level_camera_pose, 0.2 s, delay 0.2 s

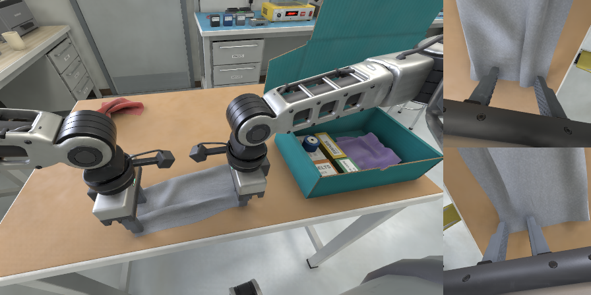R 43 379 221, 0 100 0, -18 0 98, 29. L -174 379 177, 0 100 -2, 18 -2 -98, 54. Base. Head -17 46. Camera 393, 0 72 70, 100 0 0
R511595305500600500482500598029 L457595294500600498518498402054 B500500500 E500500

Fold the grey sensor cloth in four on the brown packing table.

R511596305501600499482501598029 L457595293500600498518498402063
